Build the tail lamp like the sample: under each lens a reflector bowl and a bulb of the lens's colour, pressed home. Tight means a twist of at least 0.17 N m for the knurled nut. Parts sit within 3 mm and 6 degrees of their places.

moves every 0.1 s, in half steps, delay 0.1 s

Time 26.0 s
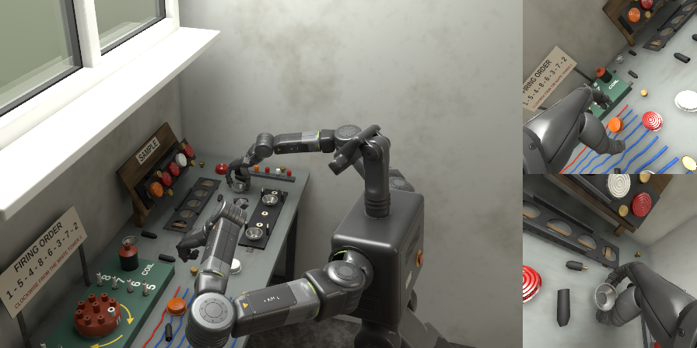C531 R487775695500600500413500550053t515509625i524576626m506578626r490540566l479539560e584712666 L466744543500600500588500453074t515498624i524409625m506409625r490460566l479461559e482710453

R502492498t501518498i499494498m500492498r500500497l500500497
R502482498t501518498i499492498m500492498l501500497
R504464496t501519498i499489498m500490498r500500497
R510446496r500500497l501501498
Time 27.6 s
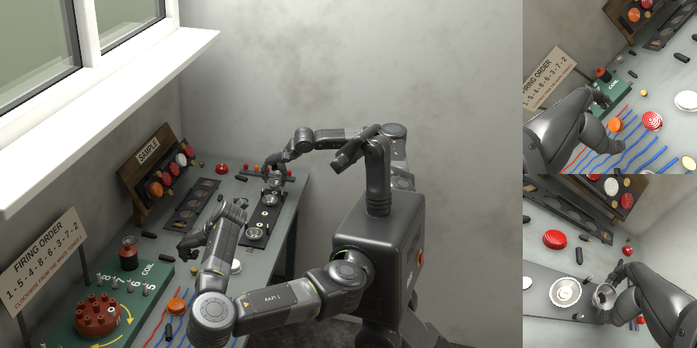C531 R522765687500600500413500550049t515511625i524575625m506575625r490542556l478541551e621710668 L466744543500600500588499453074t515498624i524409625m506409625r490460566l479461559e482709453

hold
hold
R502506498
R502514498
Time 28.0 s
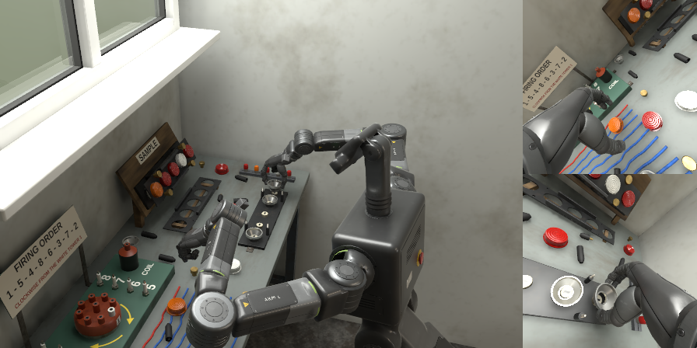C531 R521766687500600500413500550049t515511625i524575625m506575625r490542556l478541551e621710668 L466744543500600500588500453074t515498624i524409625m506409625r490460566l479461559e482709453

R502522498
R502522498
R502520498
R502514498
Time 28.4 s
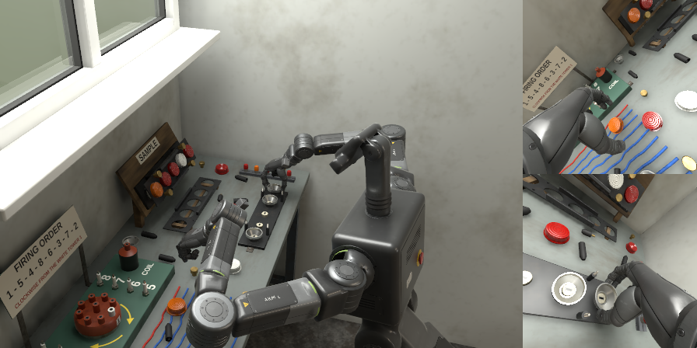C531 R522771687500600500413500550049t515511625i524575625m506575625r490542556l478541551e621711669 L466744543500600500588500453074t515498624i524409625m506409625r490460566l479461559e482709453

hold
hold
Rt501514498i499493499m500493498r500501500 L502488498
R500498498t500505500i500498500m500498500 L500474498
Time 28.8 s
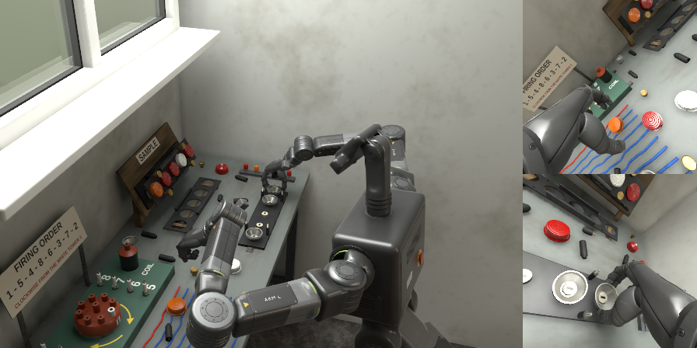C531 R522772687500600500413500550049t515511624i524575625m506575625r490542556l478541551e621712669 L466744543500600500588499453074t515498624i524409625m506409625r490460566l479461559e482709453

Rt500499500i500501500m500501500r500499500 L498450500
R502494498t500499500i500501500m500501500r500499500 L492432504
R502486498t500499500i500502500m500502500 L478420511
R500470498t500498500i500502500m500502500 L459420521
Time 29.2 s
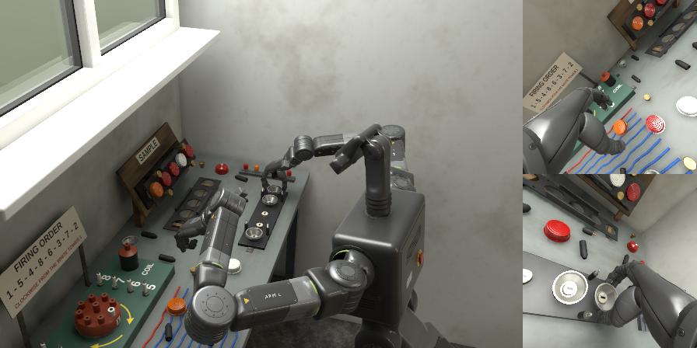C531 R522772687500600500413500550053t515509624i524577625m506577625r490541556l478541551e621712669 L465733544500600500588500453074t515498624i524409625m506409625r490460566l479461559e482706455

R498448486500496500500t500495500i500507500m500507500r500500501l500499501 L445446528
R495434468500490500500t500491500i500513500m500513500r500500504l500499503 L439476532
R488444434500484500500t500494500r500501505 L451496525
R481466403500478500500t500498500r500499506l501499506e490484502 L468500513
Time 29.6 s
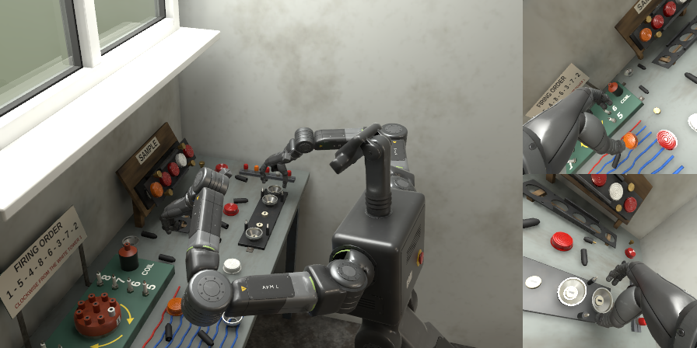C531 R521762683500600500411500546070t515502625i524587626m507587626r490541559l478540553e622710668 L454724550501600499588499453074t515498624i524409625m506409625r490460566l479461559e479702463

R477484385500474500500r500500504l501499504e480484503 L486498504502500502500
R477490383500474500500t500501500l500500503e472484503
R477496383500474500500r500500502l500500502e466488503
R477496383498474500500e458484503
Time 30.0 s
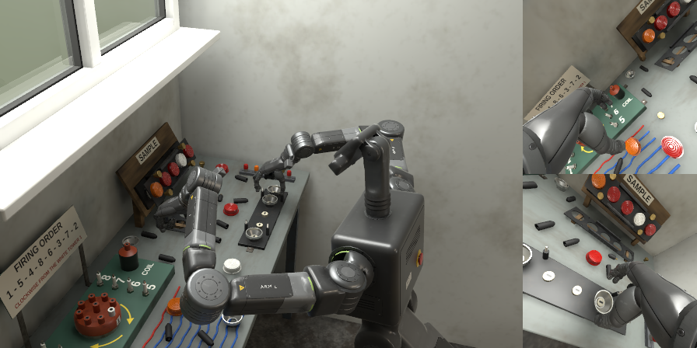C531 R516759660500600501405500530074t515502624i524591625m507591625r490541564l478539558e618707669 L451724551500600500588500453074t515498624i524409625m506409625r490460566l479461559e478703465

R478498381498472500500
R477498385500474500500r500499501l500500501
R477498385500474500500
R477498383498474500500e428482494
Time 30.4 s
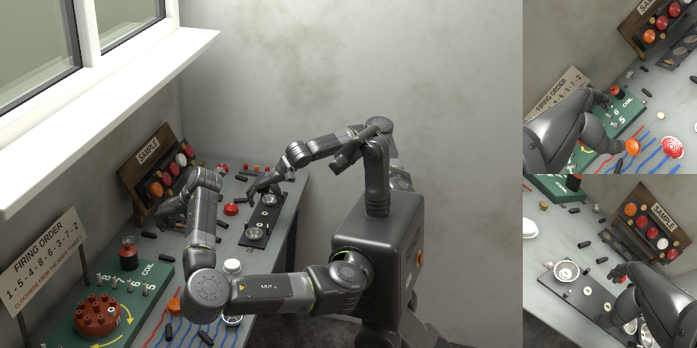C531 R512759637500600501401500512073t515502624i524591625m507591625r490540565l478539559e609704669 L451724551500600500588500453074t515498624i524409625m506409625r490460566l479461559e478703465

R477498383498474500500e424478490
R479498383500474500500e416478484
R479498385500474502500e417480480
R477498385500474502500
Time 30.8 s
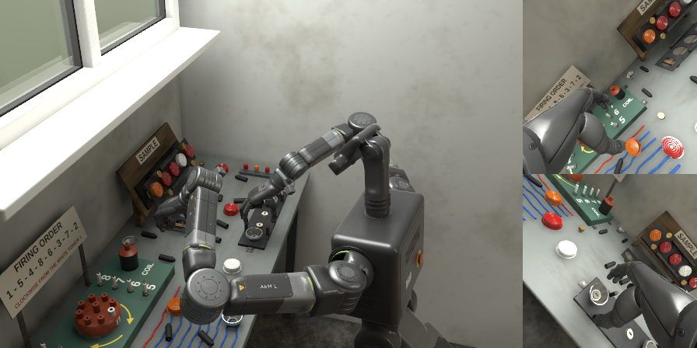C531 R507759613500600500400500493073t515502624i524591625m507591625r490540566l478539560e593700667 L451724551500600500588500453074t515498624i524409625m506409625r490460566l479461559e478703465

R477498385498474500500
R477498385498474500500
R479498383498474500500e409488455
R479498383500474502500e410488447
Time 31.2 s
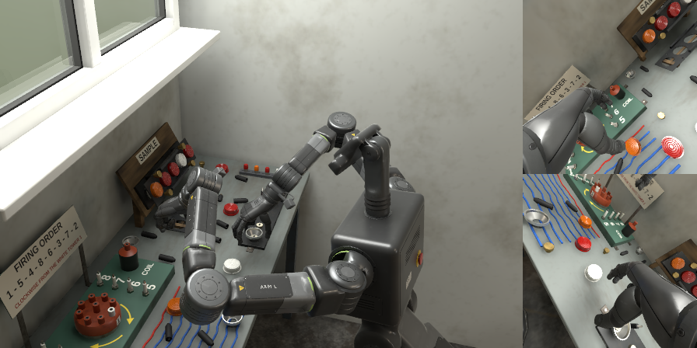C531 R502759590500600500403500475073t515502624i524591625m507591625r490540566l478539560e575697660 L451724551500600500588500453074t515498624i524409625m506409625r490460566l479461559e478703465

R479498385500474502500e412490439
R479498387500474500500
R477496385500474500500
R477498387498474500500
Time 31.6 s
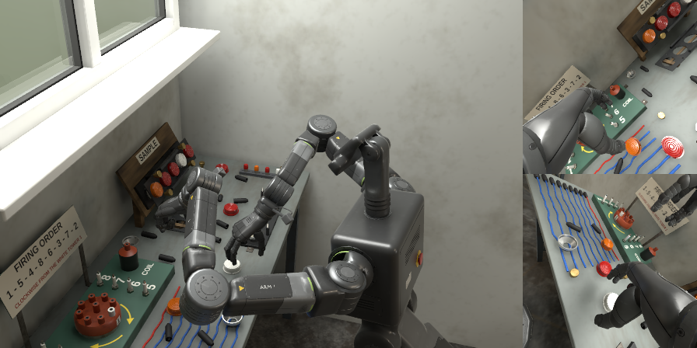C531 R498759566500600500409501458073t515502624i524591625m507591625r490540566l478539560e557695648 L451724551500600500588500453074t515498624i524409625m506409625r490460566l479461559e478703465

R479498385498474502500
R479498387498474502500
R479498387500474502500e442504416
R479504389500474500500e447506410
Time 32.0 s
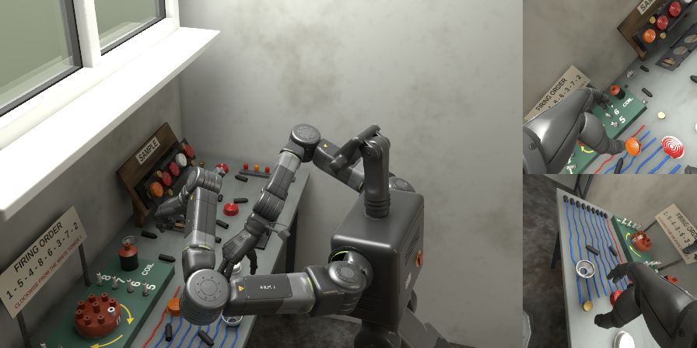C531 R493759543500600500419500442073t515502624i524591625m507591625r490540566l478539560e542696632 L451724551500600500588500453074t515498624i524409625m506409625r490460566l479461559e478703465

R483518403500478500500e454530425
R488528424498482502500e463560449
R495532458498488502500e475572473
R498528486e488564494
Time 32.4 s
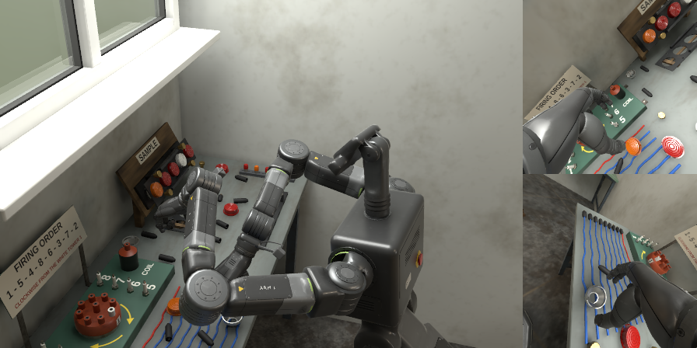C531 R490764524500600500429500430073t515502624i524591625m507591625r490540566l478539560e532702617 L451724551500600500588500453074t515498624i524409625m506409625r490460566l479461559e478703465

R502516502e496538502
hold
hold
R502498500
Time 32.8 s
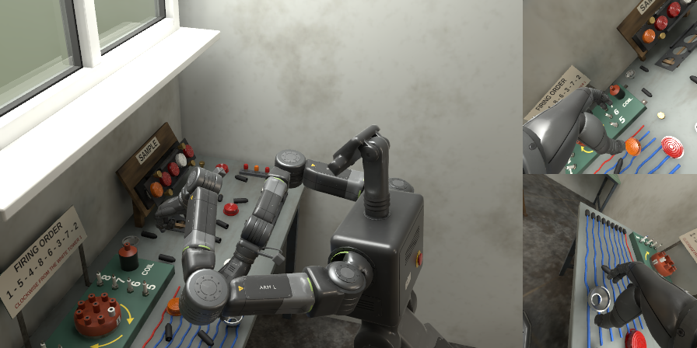C531 R489767524500600500429500429073t515502624i524591625m507591625r490540566l478539560e531710616 L451724551500600500588500453074t515498624i524409625m506409625r490460566l479461559e478703465

hold
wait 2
R504498504
hold
hold
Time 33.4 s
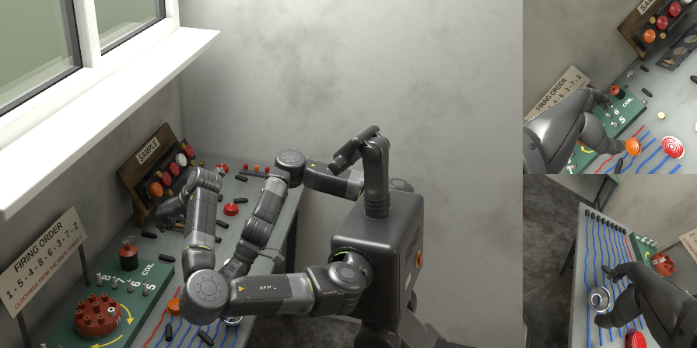C531 R489767524500600500429500429073t515502624i524591625m507591625r490540566l478539560e531710616 L451724551500600500588500453074t515498624i524409625m506409625r490460566l479461559e478703465

hold
R502510500t500503500i499497500m500497500e498524500
R502522500t500505500i499495500m500495500e498546500
R502532500i500495500m500495500e498548500
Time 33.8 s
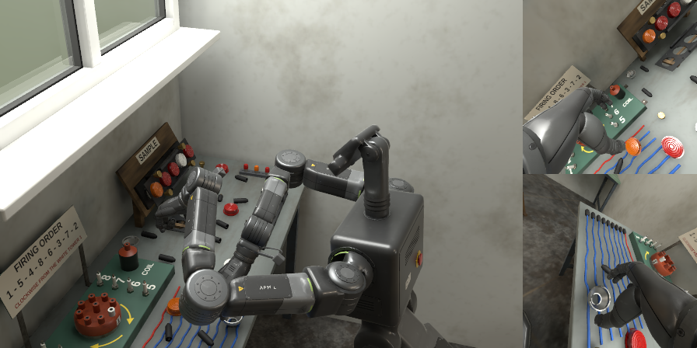C531 R489768524500600500429500429072t515503624i524590625m507590625r490540566l478539560e531711617 L451724551500600500588500453074t515498624i524409625m506409625r490460566l479461559e478703465

R502532500t500505500i500495500m500495500e500544498
R504526500t500504500i500495500m500495500e500542498
R502512500t500504500i500495500m500495500e502534498
R502504502t500504500i500495500m500495500
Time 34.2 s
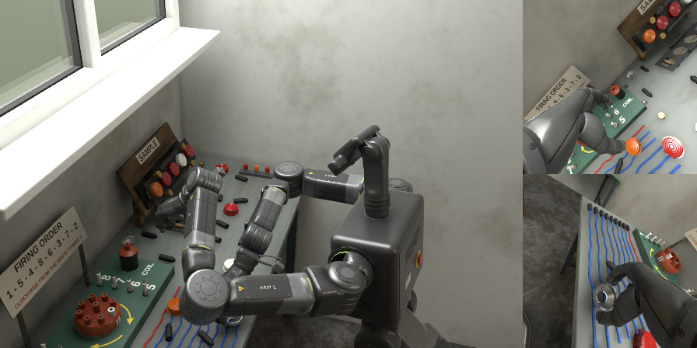C531 R490774524500600500429500429059t515509624i524583625m506583626r490540566l478539560e531721617 L451724551500600500588500453074t515498624i524409625m506409625r490460566l479461559e478703465

Rt500504500i500495500m500495500
Rt500504500i500495500m500495500
Rt500501500i500499500m500499500
Rt500507500i500498500m500497499l501500499
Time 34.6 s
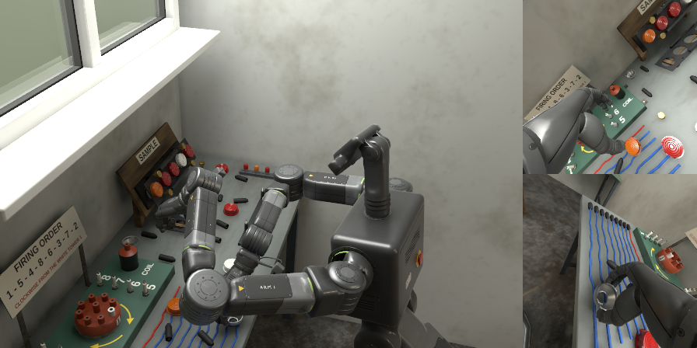C531 R489775524500600500429500429051t515511625i524578625m506578626r490540566l478539560e531723617 L451724551500600500588500453074t515498624i524409625m506409625r490460566l479461559e478703465

Rt501515498i499495499m500495498r500500497l501500497
Rt501519498i499492499m500492498
Rr500500497l501500497
Rt501518498i499490499m500490498r500500497l501500498
Rt501518497l500500498
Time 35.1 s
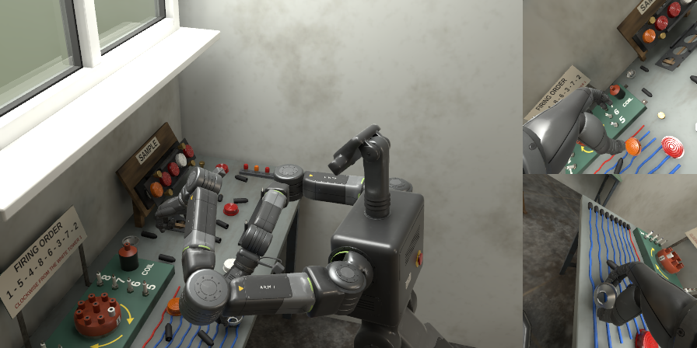C531 R489775524500600500429500429049t515514625i524578625m506578625r490540562l479539556e531723617 L451724551500600500588500453074t515498624i524409625m506409625r490460566l479461559e478703465

Rr500500497l500500498
R502492500
R502480500500502500500r500501497l500501498
R504458508500506500500
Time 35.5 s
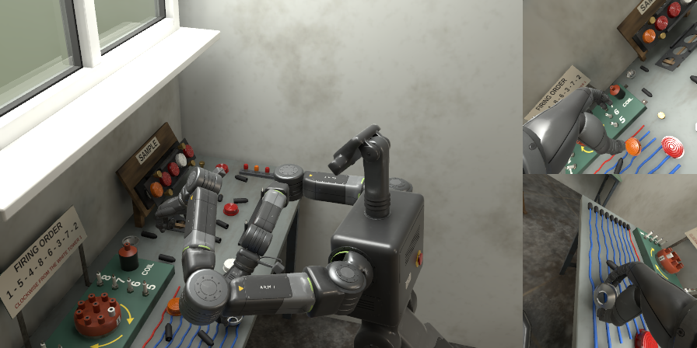C531 R489774524500600500429500429049t515513624i524577626m507578625r490540559l479539554e531723617 L451724551500600500588500453074t515498624i524409625m506409625r490460566l479461559e478703465

R507434520500512500500
R511426546500520500500r499501499l500501499
R516432575500524500500
R521454599500524500500
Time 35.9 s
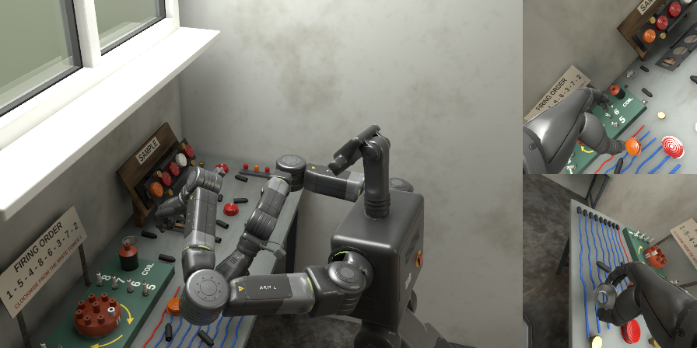C531 R491762530500600500422500437049t515513624i524577626m507578625r490541557l478541552e532716620 L451724551500600500588500453074t515498624i524409625m506409625r490460566l479461559e478703465

R523474613500524500500r500501499l500501499
R525488615500526500500
R525496617502526500500 L502498500
R525498615502524498500
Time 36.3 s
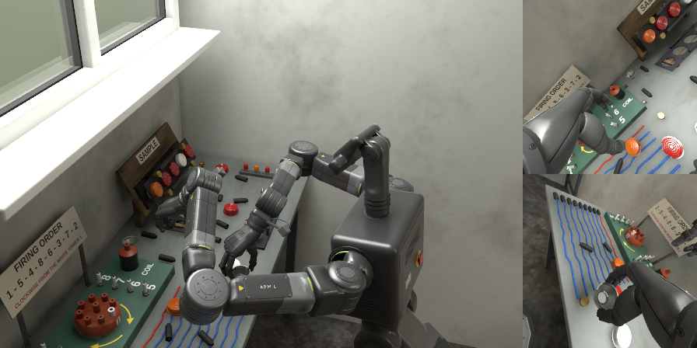C531 R495757552499600499412499452049t515513624i524577626m507578625r490542556l478542551e542712637 L451724551500600500588500453074t515498624i524409625m506409625r490460566l479461559e478703465

R523498617500524498500
R523498615500524500500
R525500617500526500500
R525498615502526500500
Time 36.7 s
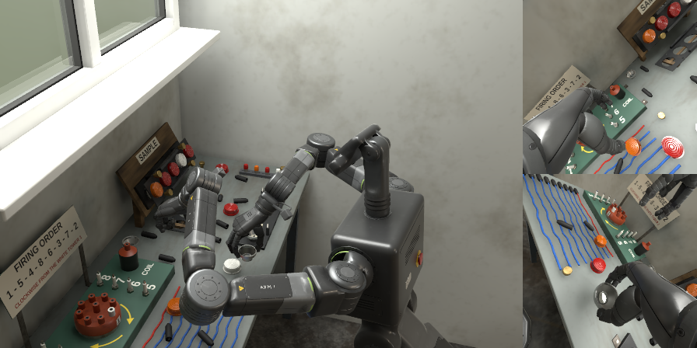C531 R499757576499600500405499468049t515513624i524577626m507578625r490542556l478542551e558713653 L451724551500600500588500453074t515498624i524409625m506409625r490460566l479461559e478703465

R525498617502526498500
R523498615500524498500
R523498613500524500500
R523498617500526500500
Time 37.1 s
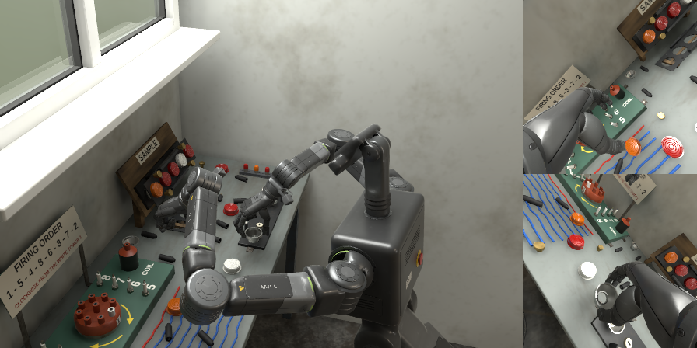C531 R503757599500600499401500485049t515513624i524577626m507578625r490542556l478542551e576714663 L451724551500600500588500453074t515498624i524409625m506409625r490460566l479461559e478703465

R525498617502526500500
R523498615502524500500
R523498615502524500500
R523500615500526500500
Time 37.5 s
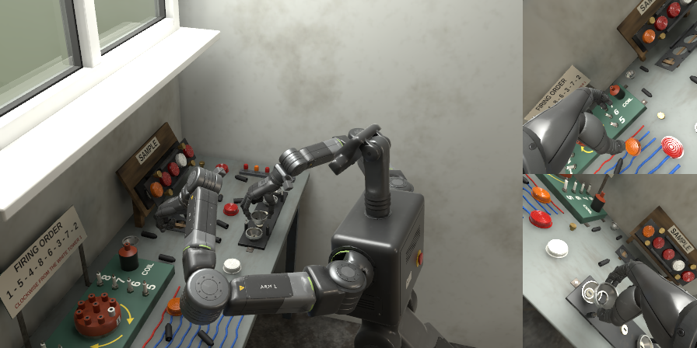C531 R507757623500600500400500503049t515513624i524577626m507578625r490542556l478542551e594715669 L451724551500600500588500453074t515498624i524409625m506409625r490460566l479461559e478703465

R523504615500526500500e568498504
R523514605500524500500
R519528591502522500500
R514536560502516500500
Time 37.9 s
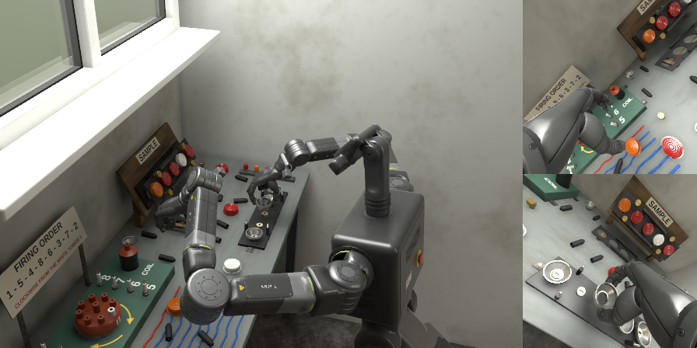C531 R512760646500600499402500520049t515513624i524577626m507578625r490542556l478542551e608716670 L451724551500600500588500453074t515498624i524409625m506409625r490460566l479461559e478703465

R505534528500510500500
R502524506
hold
R502500498502500500500
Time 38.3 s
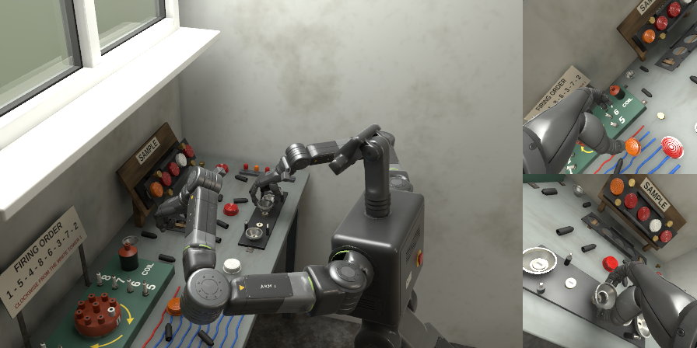C531 R513766652500600499404500526049t515513624i524577626m507578625r490542556l478542551e612718670 L451724551500600500588500453074t515498624i524409625m506409625r490460566l479461559e478703465

hold
hold
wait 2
R498496496
R498496494
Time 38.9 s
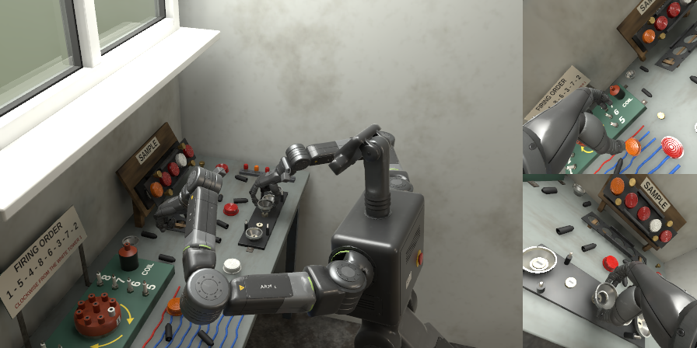C531 R513766652500600500404500526049t515513624i524577626m507578625r490542556l478542551e612718670 L451724551500600500588500453074t515498624i524409625m506409625r490460566l479461559e478703465

hold
hold
hold
R500506498
R500516498
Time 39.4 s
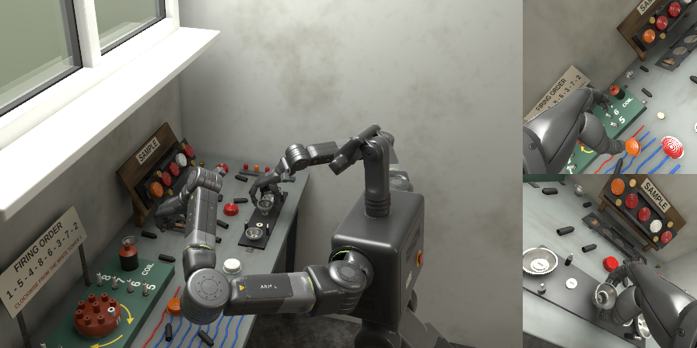C531 R512766651500600500404500526049t515513624i524577626m507578625r490542556l478542551e612718670 L451724551500600500588500453074t515498624i524409625m506409625r490460566l479461559e478703465

R500522498
R502524500
R502520500
R502514500
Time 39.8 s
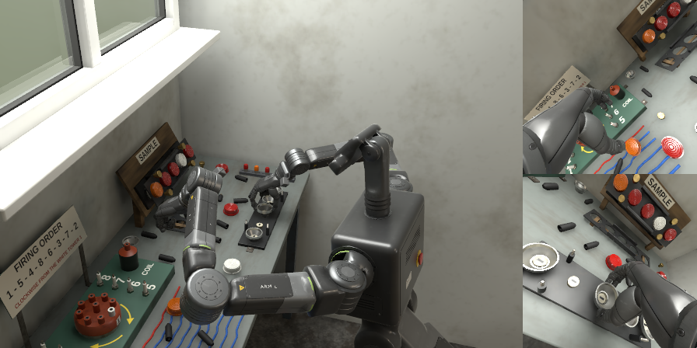C531 R512771651500600500403500526049t515513624i524577626m507578625r490542556l478542551e611719670 L451724551500600500588500453074t515498624i524409625m506409625r490460566l479461559e478703465

R500506498
R500502498
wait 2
R502500498t500509499i500496499m500496499r500501500
R502498498t500501500i500500501m500500501r500500499
Rt500499500i500501500m500501500r500499500
R502496500t500499500i500501500m500502500r500499500
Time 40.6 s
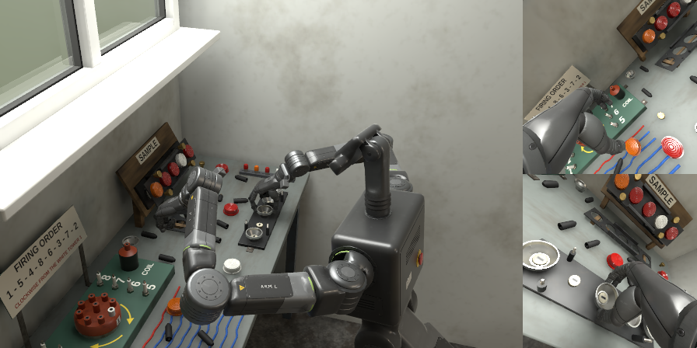C531 R512772651500600500404500526051t515512624i524578626m507578626r490542556l478542551e611720670 L451724551500600500588500453074t515498624i524409625m506409625r490460566l479461559e478703465

R502486500t500498500i500502500
R502470498t500498500i500503500m500503500r500501500
R500448498t500493500i500509500m500508500r500499502l500499503
R500436498t500492500i500511500m500511500r500499506
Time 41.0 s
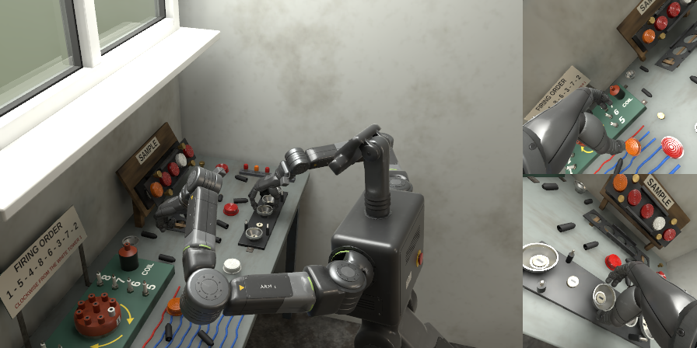C531 R512769651500600500404500526057t515509624i524581626m507581626r490542556l478542551e611719670 L451724551500600500588500453074t515498624i524409625m506409625r490460566l479461559e478703465

R500442498r500499504l501498505
R502458498r500500503l500499503
R502478498r500501504l500500503
Rl500500502
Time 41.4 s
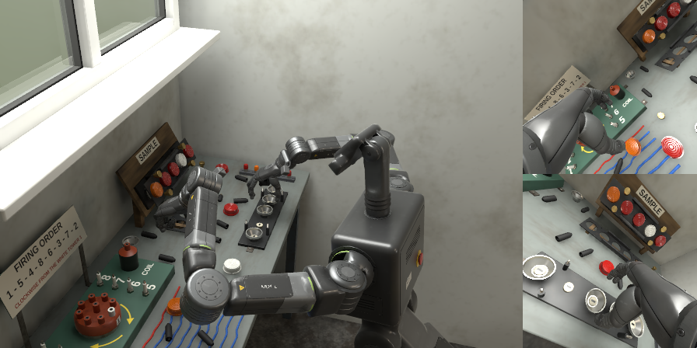C531 R512759651500600500404500526074t515502624i524591626m507591626r490540561l478540556e611717670 L451724551500600500588500453074t515498624i524409625m506409625r490460566l479461559e478703465

Rr500500502
Rr500500502l501500501
hold
Rr500499501l500500501 B503497500
Rl500499501 B510488500
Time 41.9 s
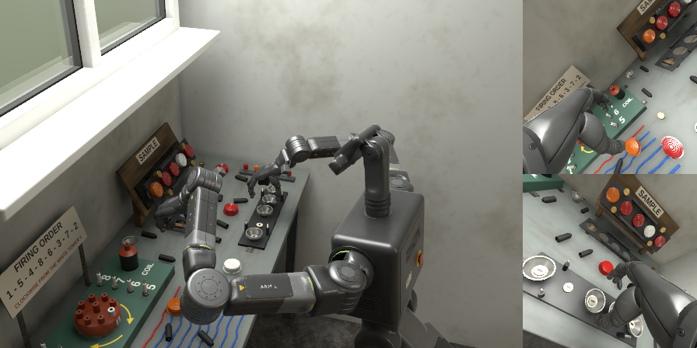C531 R512758651500600500404500526074t515502624i524591626m507591626r490541566l479540558e611716670 L451724551500600500588500453074t515498624i524409625m506409625r490460566l479461559e478703465

Rt500501500 B521476500
B530466500
B535460500
B534460500
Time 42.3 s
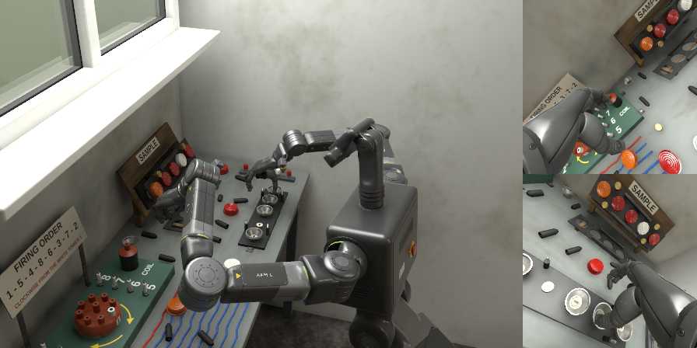C531 R509758665500600501404500526074t515502624i524591626m507591626r490540566l478539559e609716681 L448724565500600500588500453074t515498624i524409625m506409625r490460566l479461559e475703476

B528466500
B519478500
B508491500
hold
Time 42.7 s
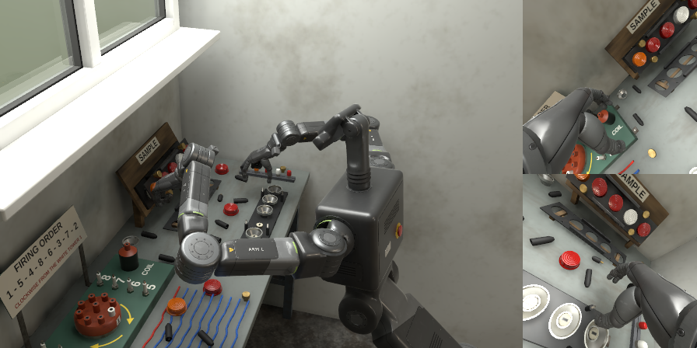C531 R506759683500600499404500526073t515502624i524591626m507591626r490540566l478539559e605716699 L444724583500600499588500453074t516498624i524409625m506409625r490460566l479461559e472703494

hold
hold
hold
hold
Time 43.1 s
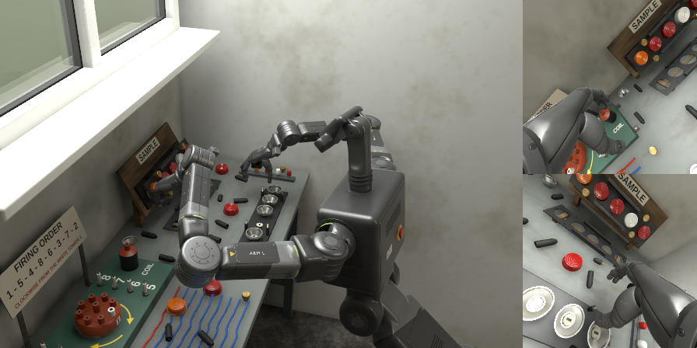C531 R506758680500600500404500526073t515502624i524591626m507591626r490540566l478539559e604716699 L444724580500600500588500453074t516498624i524409625m506409625r490460566l479461559e472703494

hold
hold
hold
R500486498 L494506502
